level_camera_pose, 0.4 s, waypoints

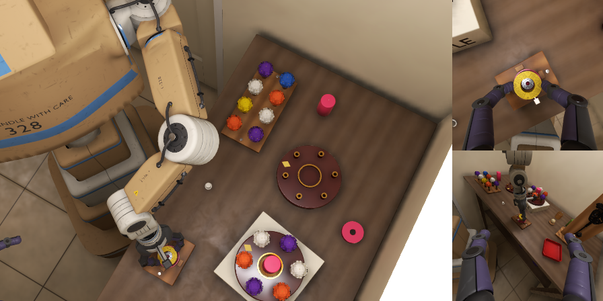R -439 1137 52, 87 48 13, 26 -23 -94, 126, tips 0 -74 146, 0 74 147. L -154 1368 108, 17 96 -24, -82 0 -57, 43, tips 0 30 146, 0 -29 146. Base. Camera 1422, 0 96 27, 100 0 0
R390784263587548513526477406126t500500500i500500500 L462842277517596476418500443043t500500500i500500500 B500500500

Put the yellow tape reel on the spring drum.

L462844277517596476418500443028t500489497i500516496
